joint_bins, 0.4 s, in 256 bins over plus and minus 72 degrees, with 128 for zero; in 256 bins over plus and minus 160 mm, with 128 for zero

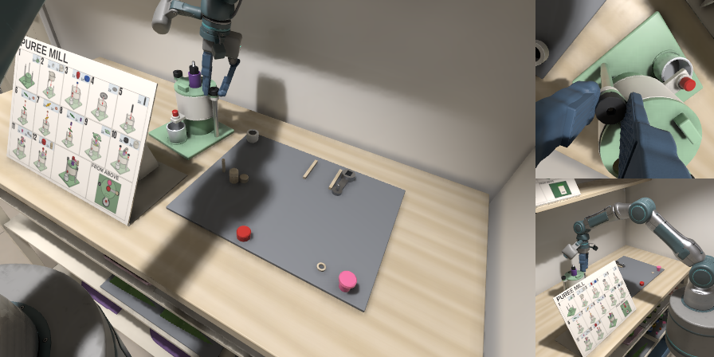R joints -13 47 70 10 65 -21, 672 190 158, -8 14 -99, -49 86 16, 23. Torso joints 234. Base. Camera 113 -322 546, 64 36 -68, 54 -84 6

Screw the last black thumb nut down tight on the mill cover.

127 131 122 124 137 96 38 128 128 128 128
